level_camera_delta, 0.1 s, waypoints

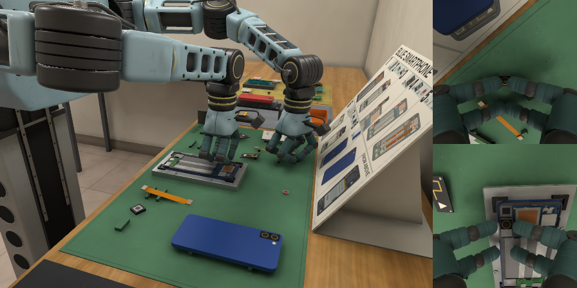R 15 335 616, 0 100 -1, -34 -1 -94, 16, tips 19 -16 109, 19 16 109, -19 14 108, -19 -14 109. L 185 353 662, 0 100 0, -84 0 -55, 4, tips 19 10 109, 19 -11 109, -19 -6 110, -19 7 109. Base. Camera 349, 1 42 91, 100 -2 0

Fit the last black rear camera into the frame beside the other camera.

R500498500501500500499t500499500i500500500m500500500r500500500 L500501500500499500497t500493496i500510495m500506494r500494494 B501500500
